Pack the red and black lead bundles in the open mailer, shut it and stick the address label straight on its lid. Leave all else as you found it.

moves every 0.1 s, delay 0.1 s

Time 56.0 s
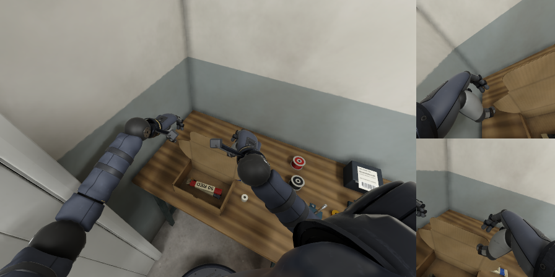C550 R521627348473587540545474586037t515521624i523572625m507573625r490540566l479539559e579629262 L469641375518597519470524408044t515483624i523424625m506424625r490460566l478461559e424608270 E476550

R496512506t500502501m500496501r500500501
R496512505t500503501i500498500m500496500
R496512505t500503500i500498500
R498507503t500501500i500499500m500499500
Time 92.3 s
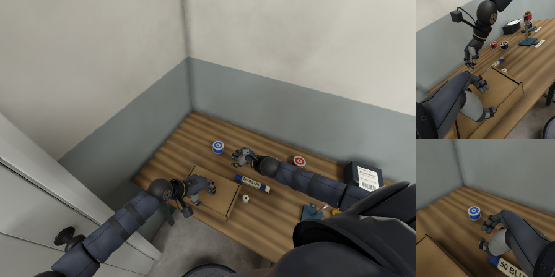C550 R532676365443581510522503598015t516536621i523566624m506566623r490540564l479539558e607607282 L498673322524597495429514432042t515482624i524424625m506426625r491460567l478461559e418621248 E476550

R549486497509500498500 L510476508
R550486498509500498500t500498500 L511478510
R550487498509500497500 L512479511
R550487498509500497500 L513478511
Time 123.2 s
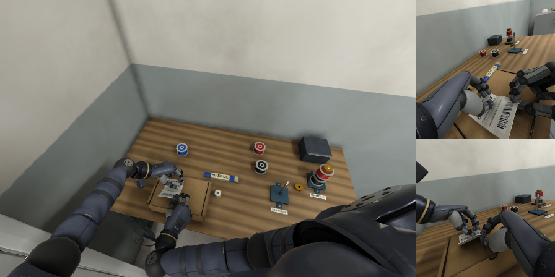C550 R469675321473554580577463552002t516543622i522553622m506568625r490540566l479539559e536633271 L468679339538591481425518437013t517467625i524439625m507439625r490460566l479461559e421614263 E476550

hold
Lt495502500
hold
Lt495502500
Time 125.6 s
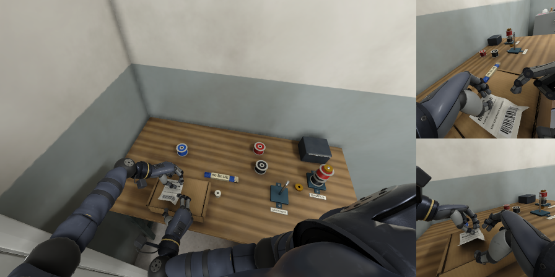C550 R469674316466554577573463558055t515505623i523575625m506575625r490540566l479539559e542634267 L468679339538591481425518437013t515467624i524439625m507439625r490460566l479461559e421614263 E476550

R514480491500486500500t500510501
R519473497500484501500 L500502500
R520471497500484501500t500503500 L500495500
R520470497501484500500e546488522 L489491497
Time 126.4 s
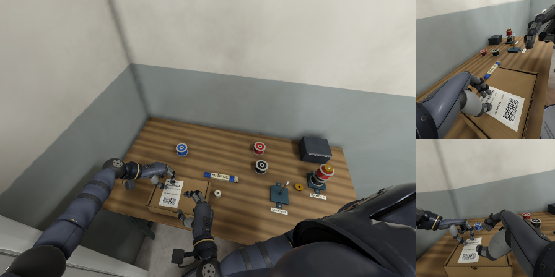C550 R481653308438555556542463583042t515519624i523575625m506575625r490540566l479539559e577628278 L459676336537591481425518437016t511470625i524439625m507439625r490460566l479461559e415614258 E476550

L501509501t502499500
R501500501500500500500 L500507501
hold
L501501499
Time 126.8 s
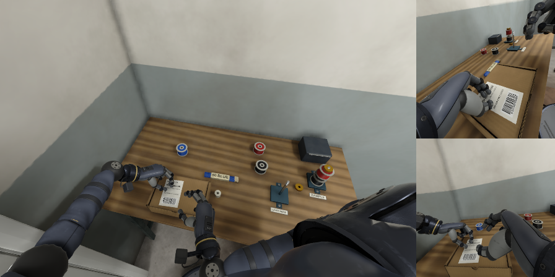C550 R481653308437554555541463583042t515519624i523575625m506575625r490540566l479539559e578627279 L458679336538591481425518437013t517467624i524439625m507439625r490460566l479461559e416614259 E476550

L501493500500501500500t498501501
L502489494500505500500t498501501
L503491482500511500500t499500500
L503497476500515500500
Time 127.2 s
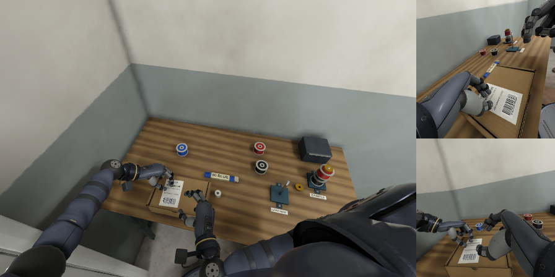C550 R481653308437554555541463583042t515519624i523575625m506575625r490540566l479539559e578627278 L459677335537591480423518439014t515468625i524439625m507439625r490460566l479461559e415614258 E476550

L503500479500516500500e498496504
L502504487500513500500
L500508495
L501509499
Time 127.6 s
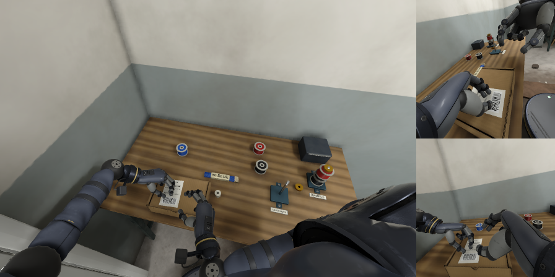C550 R481653308437554555541463583042t515519624i523575625m506575625r490540566l479539559e578628279 L459677327531591473411518457013t515467624i524439625m507439625r490460566l479461559e414613259 E476550

L500508500
L500506499
L500505499t500501500
L500500499
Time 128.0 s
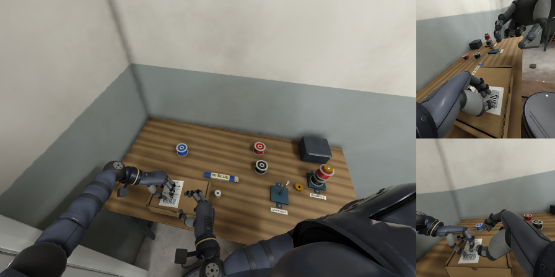C550 R481653308437554555541463583042t515519624i523575625m506575625r490540566l479539559e578628279 L459679326531591472411518458012t515466624i524439625m507439625r490460566l479461559e415613260 E476550

L501493499
L507489499t499502501
L517491496
L520499495
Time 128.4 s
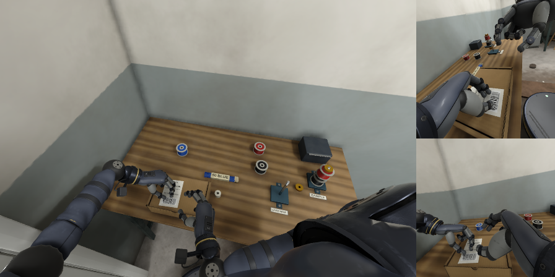C550 R481653308437554555541463583042t515519624i523575625m506575625r490540566l479539559e578627278 L460677326531591472411518458013t515468624i524439625m507439625r490460566l479461559e414613258 E476550

L511507497t500499500
L503510500
L500510501
L500506500
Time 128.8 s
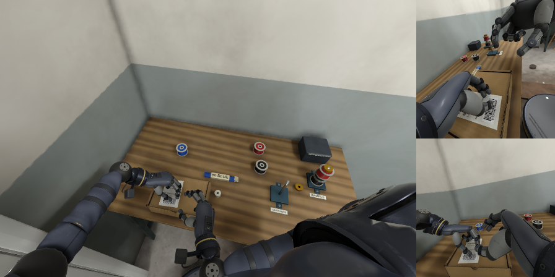C550 R481653308437554555541463583042t515519624i523575625m506575625r490540566l479539559e578628279 L465679325531591472411518458013t515468625i524439625m507439625r490460566l479461559e416615258 E476550

L500505499
L500500499t498501500
L501493499
L502489496500503500500t498502500
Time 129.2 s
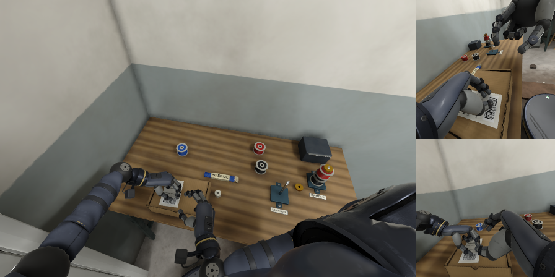C550 R481653308437554555541463583042t515519624i523575625m506575625r490540566l479539559e578628279 L465679325531591472411518458012t516466624i524439625m507439625r490460566l479461559e417615259 E476550

L505491488500508500500t500501500
L505499486500508500500
L503507492
R500500500 L501510498
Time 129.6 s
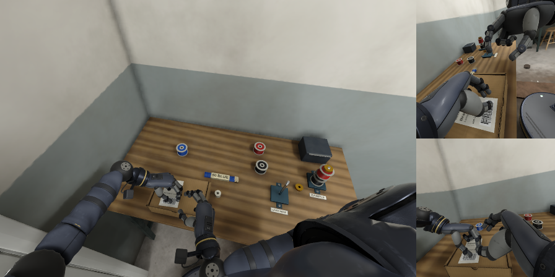C550 R481653308437554555541463583042t515519624i523575625m506575625r490540566l479539559e578627279 L467676321529591470408517465014t515468625i524439625m507439625r490460566l479461559e415615257 E476550

L501510501
L500507501
Lt499500500
hold
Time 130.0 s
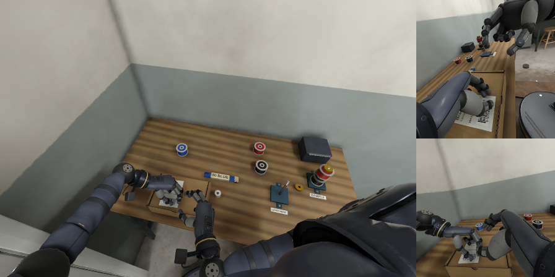C550 R481653308437554555541463583042t515519624i523575625m506575625r490540566l479539559e578628279 L467680321529591470408518466013t517467624i524439625m507439625r490460566l479461559e417615258 E476550

Lt497501500
hold
Lt496501500
hold
L501495500t496511500i500491500m500490500
L501480502t495522500i500483500m499479499e489495499
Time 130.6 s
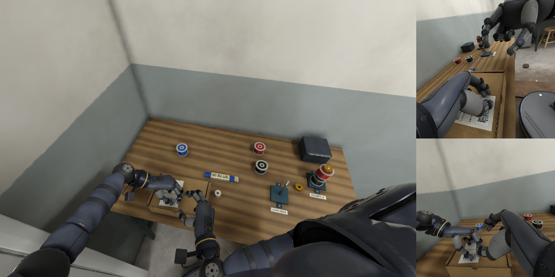C550 R481653308437554555541463583042t515519624i523575625m506575625r490540566l479539559e578628279 L467679321528591469408517466013t516467624i524439625m507439625r490460566l479461559e417615258 E476550

L502467511t499519500m500484500
L504464521t501509500m500492500
L507466528t502500500
L507467531t502498500
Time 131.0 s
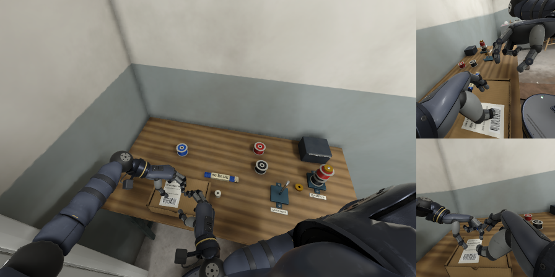C550 R481653308437554555541463583042t515519624i523575625m506575625r490540566l479539559e578628279 L469666327529591470408518466049t514486624i524423625m506422625r490460566l479461559e414612261 E476550

L505475525
L502488512
L500497502
hold
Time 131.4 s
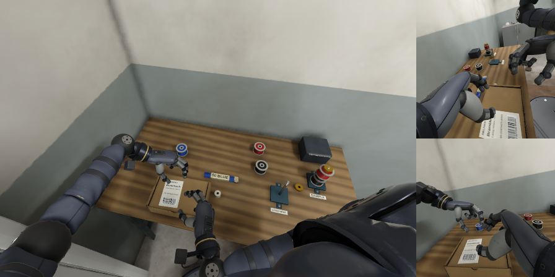C550 R481653308437554555541463583042t515519624i523575625m506575625r490540566l479539559e578628278 L470658335528591469408517466047t515484624i524422625m506422625r490460566l479461559e417606269 E476550

hold
hold
hold
L500501500
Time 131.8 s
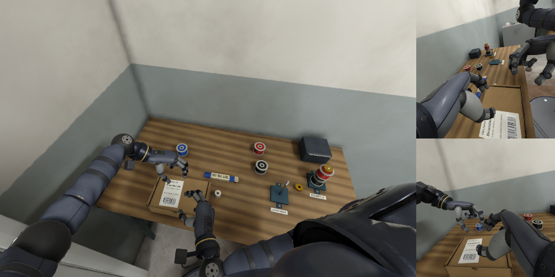C550 R481653308437554555541463583042t515519624i523575625m506575625r490540566l479539559e578628279 L470658335529591469408518466047t515484624i524422625m506422625r490460566l479461559e418606269 E476550

L500501500
hold
hold
hold
